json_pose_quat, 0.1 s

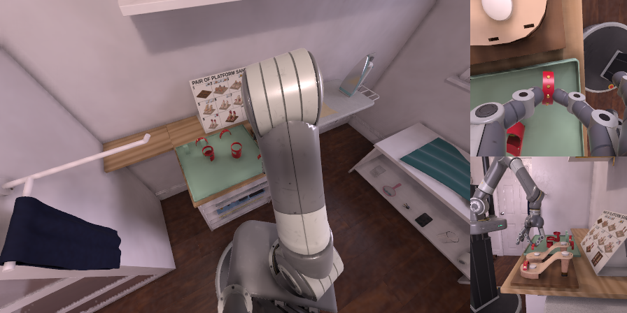R 520 99 76, -5 -2 -100, -92 -38 5, 10, tips 0 -19 175, 30 95 176, 0 15 177, -30 96 175. Camera 11 168 756, 56 9 -82, 15 -99 0
{"arm": {"position": [0.520, 0.099, 0.076], "rotation": [0.023, 0.830, -0.557, -0.014], "gripper": 0.010, "thumb": [0.000, -0.019, 0.175], "index": [0.030, 0.095, 0.176], "middle": [0.000, 0.015, 0.177], "ring": [-0.030, 0.096, 0.175]}}

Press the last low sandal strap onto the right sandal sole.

{"arm": {"position": [0.536, 0.079, 0.094], "rotation": [0.023, 0.840, -0.541, -0.014], "gripper": 0.000, "thumb": [0.000, -0.008, 0.171], "index": [0.030, 0.094, 0.176], "middle": [0.000, -0.002, 0.170], "ring": [-0.030, 0.096, 0.176]}}
